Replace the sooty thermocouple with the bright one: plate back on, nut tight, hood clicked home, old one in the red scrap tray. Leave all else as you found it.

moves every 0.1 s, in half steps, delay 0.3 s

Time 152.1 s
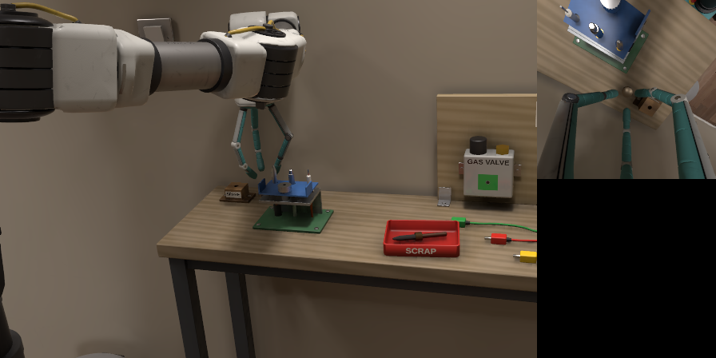C522 R486635591500600500407500536037t500475699i521512699m478513699e491557502

hold
hold
R494508500
R492518500
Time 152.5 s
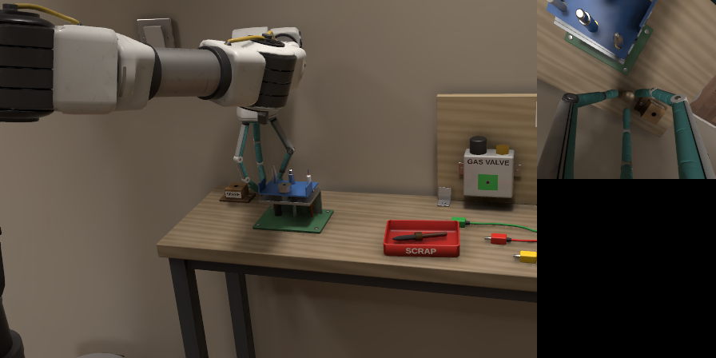C522 R486639591500600500406500535037t500475699i521512699m478513699e490559501

R492526500
R494524500
R496516499
R496508499
hold
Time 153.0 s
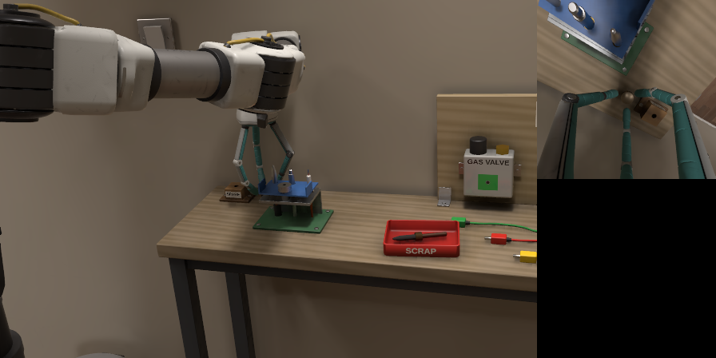C522 R485642591500600500406500535037t500475699i521512699m478513699e489560502

hold
hold
Rt500502500i498499500m502499500
R498498499500502500500t500504500i496498500m504498500
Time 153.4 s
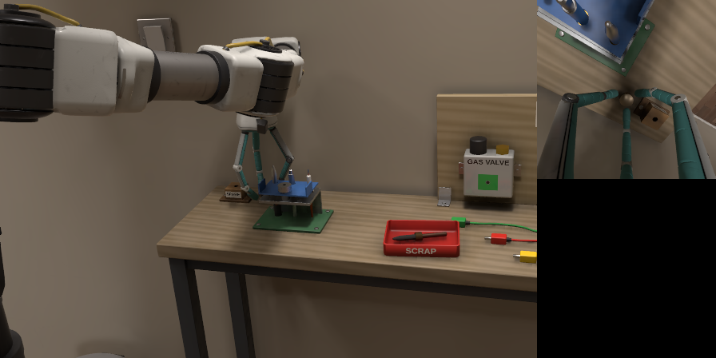C522 R485644591500600500406500535037t500475699i521512699m478513699e489561502

Rt500504500
R498498499500500500500t500504500i496498500m503498500
Rt500504500i496498500m503498500
R498496499t500504500i496498500m503498500
Rt500500501i496498500m504498500
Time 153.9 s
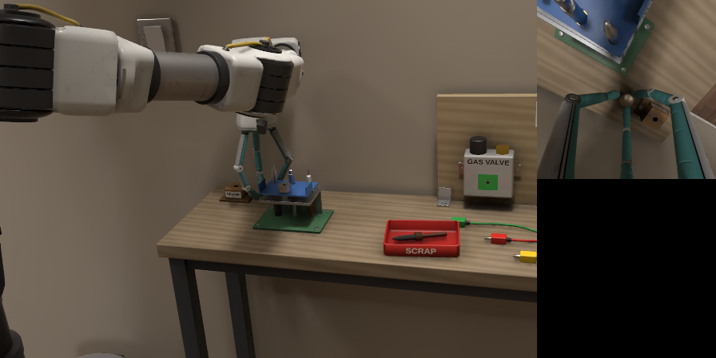C522 R485644591500600500407500536028t500480699i517510699m482511699e489561502

Rt500502499i496497499m504498499
Rt500507498i491494497m509495497
Rt500512496i487492495m513492495
R498482499
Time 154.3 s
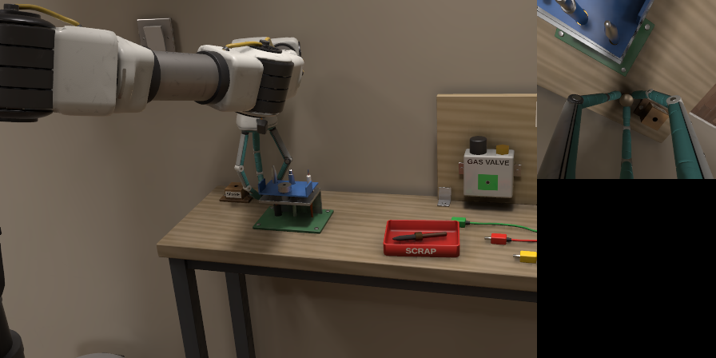C522 R485644591500600500406500535024t500481700i515509700m484510700e489561502

R498454499
R496418499t500510497i487492495
R496384499
R498364492
